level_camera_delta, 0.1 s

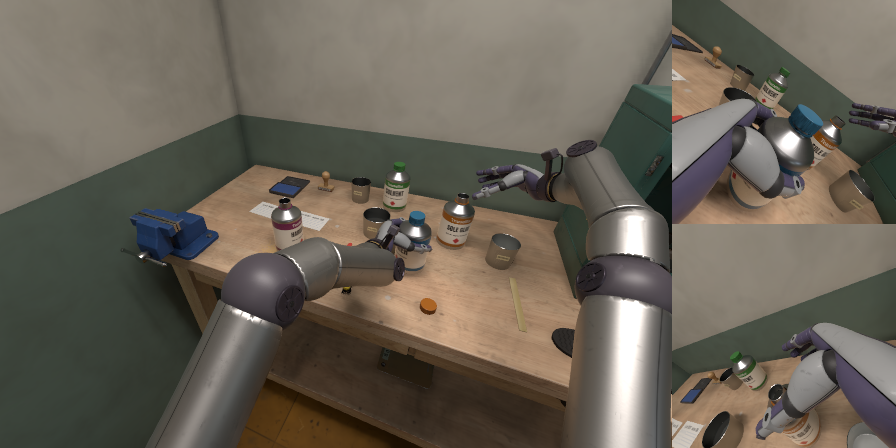R 384 377 698, -77 50 39, 46 2 89, 106, tips 17 -13 136, 28 115 137, 5 115 138, -18 116 134. L 218 487 610, 91 35 21, 23 0 -97, 68, tips 17 -10 136, 26 -94 138, 6 -95 138, -16 -98 134. Camera 580, 0 59 81, 100 0 0

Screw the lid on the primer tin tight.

Rt500500501i500500499m500500500r500500500 L499504500500500500485t501465495i501516499m499512498r499506500
